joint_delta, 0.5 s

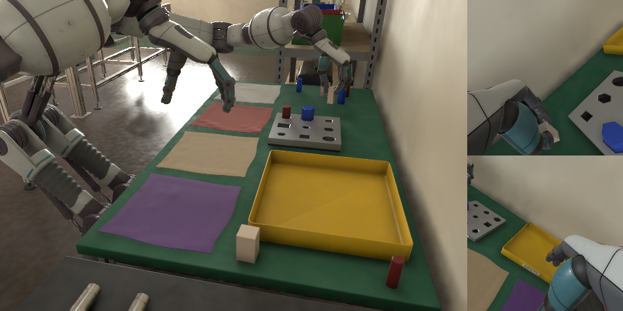R joints 101 76 -49 136 -111 87 -124, 584 -302 1036, 0 0 -100, 100 0 0, 119, tips 21 -13 152, 30 130 154, 6 130 155. L joints 97 45 -54 90 58 -70 23, 893 251 911, 2 -3 -100, -97 25 -3, 13, tips 21 -39 153, 30 -74 155, 6 -72 154. Torso joints 349. Base. Camera 840 -1034 1303, -20 86 -47, 97 23 0

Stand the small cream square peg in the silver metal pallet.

R499501500500499499500500 L509439471539353406747487t503489497i500508497m500503499
